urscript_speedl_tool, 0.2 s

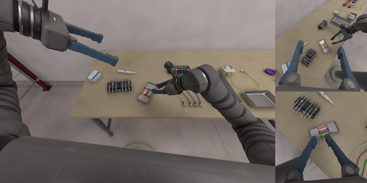R 110 430 335, -41 79 45, 66 -9 74, 30. L -112 180 319, 64 60 47, 50 12 -85, 124. Camera 567, 0 81 59, 100 0 0

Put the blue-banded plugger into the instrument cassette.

speedl(in_tool([0.086, -0.052, 0.079, -0.39, -0.11, 0.35]), a=5) # right
rq_move(213) # right
speedl(in_tool([0.000, 0.000, 0.000, 0.00, 0.00, 0.00]), a=5) # left
rq_move(0) # left
